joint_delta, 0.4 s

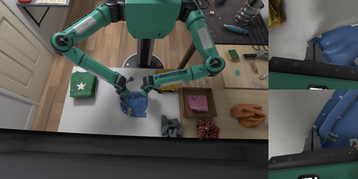R joints 101 38 -126 110 -92 58 -69, 522 -190 24, 0 1 -100, 65 76 1, 2. L joints 85 16 -105 98 83 -73 -40, 520 -14 24, 0 -2 -100, 84 -55 1, 2. Torso joints 596. Base. Camera 865 -86 970, -37 -2 -93, -2 100 -1

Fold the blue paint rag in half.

R485502511511478520506498 L497495494507496496500498 B500500500
